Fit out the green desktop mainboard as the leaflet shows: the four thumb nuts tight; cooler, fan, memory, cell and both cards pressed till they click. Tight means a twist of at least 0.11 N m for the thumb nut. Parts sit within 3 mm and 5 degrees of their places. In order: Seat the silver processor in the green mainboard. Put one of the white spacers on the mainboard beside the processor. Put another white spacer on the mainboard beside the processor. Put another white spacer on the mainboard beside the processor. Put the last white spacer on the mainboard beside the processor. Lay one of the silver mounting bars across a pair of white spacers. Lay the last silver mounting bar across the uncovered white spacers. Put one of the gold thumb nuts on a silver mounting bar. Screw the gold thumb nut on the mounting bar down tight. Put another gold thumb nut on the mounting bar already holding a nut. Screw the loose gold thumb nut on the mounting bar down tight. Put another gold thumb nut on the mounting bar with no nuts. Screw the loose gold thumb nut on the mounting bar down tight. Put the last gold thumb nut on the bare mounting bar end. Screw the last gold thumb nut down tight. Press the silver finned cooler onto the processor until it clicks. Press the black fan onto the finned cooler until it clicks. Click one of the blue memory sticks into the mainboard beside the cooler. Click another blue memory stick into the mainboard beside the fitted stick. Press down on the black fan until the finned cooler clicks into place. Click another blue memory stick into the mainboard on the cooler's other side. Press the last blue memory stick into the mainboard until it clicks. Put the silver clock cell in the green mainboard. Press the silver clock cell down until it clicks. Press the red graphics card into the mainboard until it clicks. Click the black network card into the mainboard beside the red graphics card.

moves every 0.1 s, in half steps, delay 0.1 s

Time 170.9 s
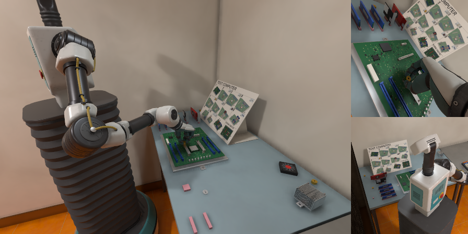C524 R505614421502600503576497565009t516536623i524559625m506560625r491540559l479540553e431558346

R501496502497616499500
R501496502497620499500t499512496r499501499l500501499
R503496501497622499500
R503496501497622499500
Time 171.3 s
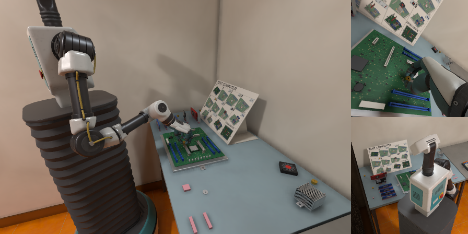C524 R505614421503600501600497494009t516535623i524559625m506559625r490542557l478541552e415577374

R502496499496622500500
R500496500498622501500
R500496500498602501500t499507498i499496499m500497499
R499496498498556501500t500501500i500499500m500499500
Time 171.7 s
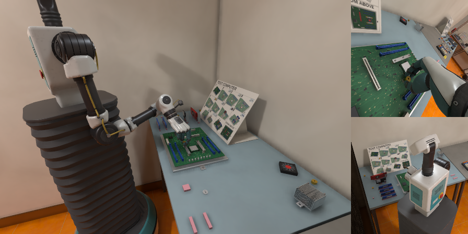C524 R505614421502600498563497423009t515535624i523558625m506559624r490542556l478542551e420581401

R496496497498500501500t501498500i500502500m500502500
R496498497500442500500t501497500i500504500m500503500
R496498497500406500500
R496496497499390498500m500502500
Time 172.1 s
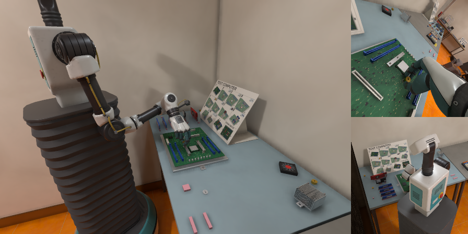C524 R506614421502600498555497416014t516532624i523560625m506561625r490542556l478542551e423581403

R497496499499388498500
R498496501499386498500
R499496503502386499500i500501500m500501500r500499502l500499501
R499496503502386499500t500499500i500502500r500500504l500499504
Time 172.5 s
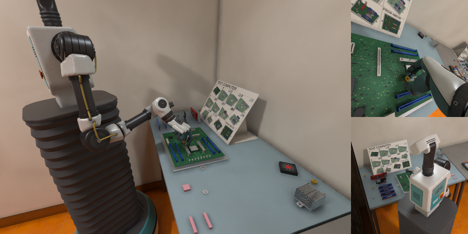C524 R505614420503600498597497474017t516531624i523562625m506563625r490542556l478542551e414580383

R499496503502386499500t499499500m500501500r500499503l500499503
R499496503503388501500m500501500r500499506l501498503
R497496504503392501500l501498503
R497496504503402501500r500500504l501499503
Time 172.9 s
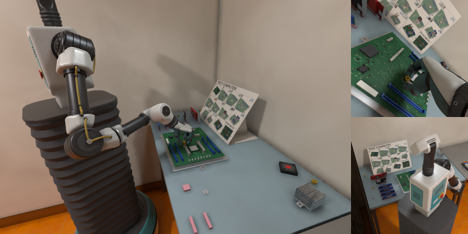C524 R505614420503600501588497547019t515530624i523564625m506564625r490541561l478540555e424566353

R499496503503412501500r500500502
R502496504501418502500l500500502
R502496504500422500500r500500501
R500494504502422499500
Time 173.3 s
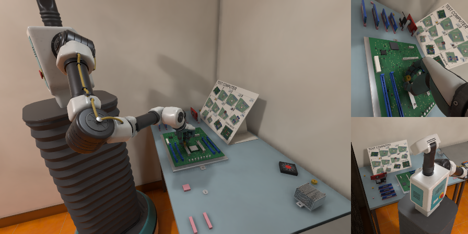C524 R505614420501600502545498589020t515530624i523564625m506564625r490540565l479539558e442547340

R499494503503418501500
R500494504501418502500
R500494504501412502500
R498494505501404502500
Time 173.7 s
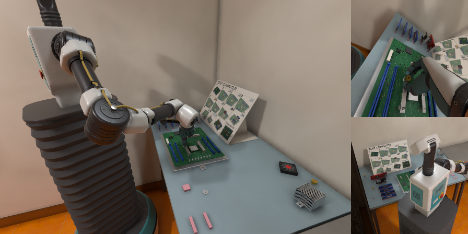C524 R506614420500600502494498600020t515530624i523564625m506564625r490540566l478539559e452545344

R498494505503406501500
R499494507501438502500
R499496503501472502500
hold
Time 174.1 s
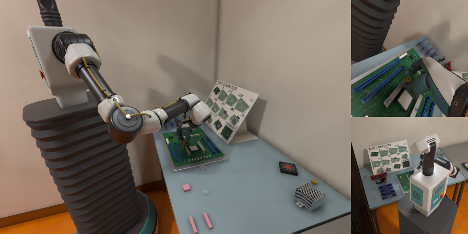C524 R506614421498600503441497581020t515530624i523564625m506564625r490540566l478539559e457555360

hold
hold
R499496503500502500500t500504500i500496500m500496500
hold
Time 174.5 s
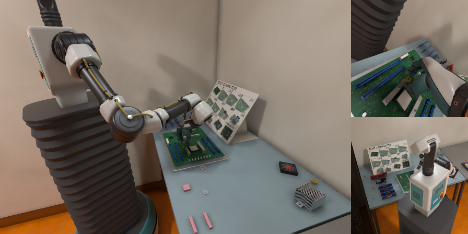C524 R506614420498600503439496579020t515530624i523564625m506564625r490540566l478539559e457556361

R499498503499504498500i500496500m500496500
R498498501499512498500t500503500i500496500m500496500
R498498501500544500500t500498500i500496500m500496500
R497498499498578501500t500499500i500499500m501500500
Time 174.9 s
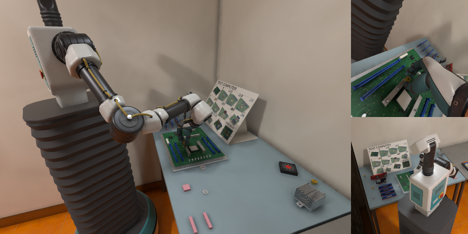C524 R506614421498600503442497581012t515533624i524560625m506560625r490540566l478539559e457555360

R497498499500592500500t501507498i499498499m500499499r500500499
R497498499499588498500t501513496i499495497m500495497r500500497l501501498
R500498500501580497500t501515495i499493497m499492496l501501497
R499498503502580499500t501512496i499492497r500500497
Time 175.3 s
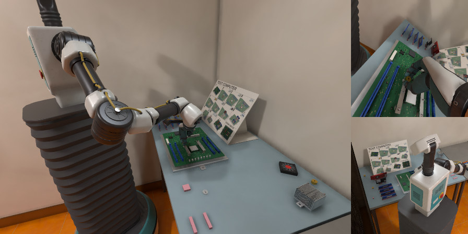C524 R505614420500600503492497600010t515535623i524560625m506561625r490540565l479539559e452545345

R499496503502578499500r500500497l501500498
R497496504502578499500l500500498
R499496503499580498500r500500497l500500498
R499496503499586498500l500500498
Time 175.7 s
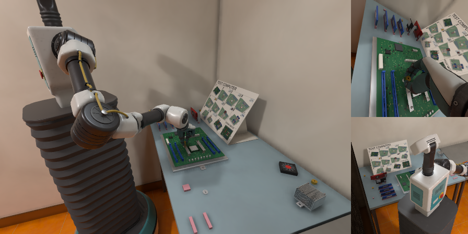C524 R505614420501600503543497590009t516536623i524559625m506559625r490540561l479539555e443546340

R500496504499592498500r500501497l500501498
R500496504499600498500
R501496502499608498500
R501496502499618498500r500501498l500501498
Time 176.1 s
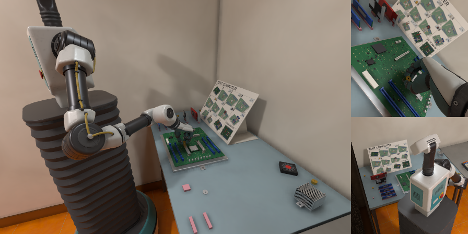C524 R505614421503600502587497550009t516535623i524559625m506559625r490541558l478540553e425564351

R501496502497620499500
R502496504497622499500
R503496501498622501500t499512496m500495498r499501499l500501500
R503496501498624501500
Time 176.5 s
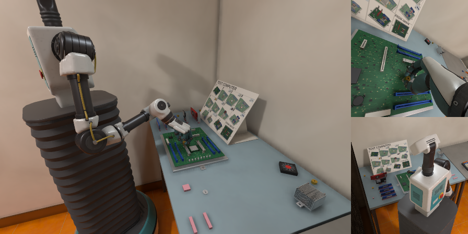C524 R505614421503600500596497472009t516535623i524559625m506558624r490542556l478541551e414580383

R503496501498624501500
R500496500496598500500t500507498i499497499m500498499
R499496498496550500500t501500500i500501500m500499500r501500500
R499496498498492501500t501498500i500503500m500502500
